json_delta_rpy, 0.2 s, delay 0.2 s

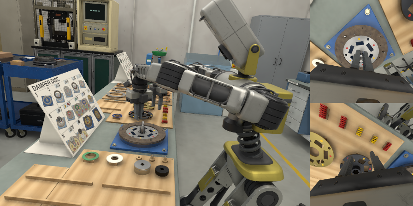R 339 -365 69, 0 0 -100, -57 82 0, 50. L 434 -115 96, -1 1 -100, -82 -57 0, 11. Base. Camera 412 813 457, -5 -95 -30, -100 3 8

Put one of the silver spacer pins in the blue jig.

{"left": {"position": {"x": 0.0, "y": -6.3, "z": -6.0}, "grip": 0.00}}
